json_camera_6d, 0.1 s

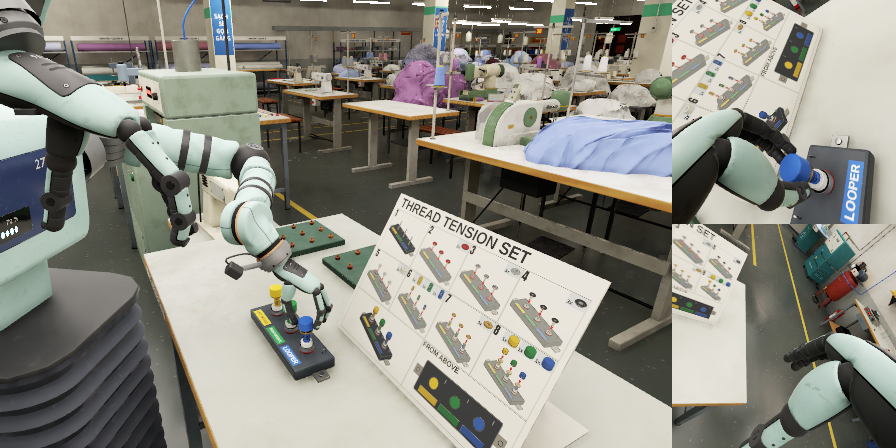R -153 -2 313, 1 93 37, 99 5 -14, 81, tips 13 -10 103, 18 89 104, 3 90 105. L -54 172 799, 2 94 35, -98 -4 17, 28, tips 12 -19 105, 20 -60 106, 5 -60 106. Base. Camera 1336, -1 -93 -37
{"right": {"position": [-0.153, -0.002, 0.313], "rotation": [0.150, -0.366, 0.919, 0.989, 0.046, -0.143], "gripper": 0.081, "thumb": [0.013, -0.010, 0.103], "index": [0.018, 0.089, 0.104], "middle": [0.003, 0.090, 0.105]}, "left": {"position": [-0.054, 0.172, 0.799], "rotation": [-0.177, 0.352, -0.919, -0.984, -0.041, 0.174], "gripper": 0.028, "thumb": [0.012, -0.019, 0.105], "index": [0.020, -0.060, 0.106], "middle": [0.005, -0.060, 0.106]}, "base": [0.000, 0.000, 0.000]}

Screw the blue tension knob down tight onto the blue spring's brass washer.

{"right": {"position": [-0.153, -0.002, 0.313], "rotation": [0.149, -0.366, 0.918, 0.989, 0.046, -0.143], "gripper": 0.081, "thumb": [0.013, -0.010, 0.103], "index": [0.018, 0.089, 0.104], "middle": [0.003, 0.090, 0.105]}, "left": {"position": [-0.055, 0.173, 0.798], "rotation": [0.255, 0.356, -0.899, -0.966, 0.126, -0.225], "gripper": 0.028, "thumb": [0.012, -0.019, 0.105], "index": [0.020, -0.060, 0.106], "middle": [0.005, -0.060, 0.106]}, "base": [0.000, 0.000, 0.000]}
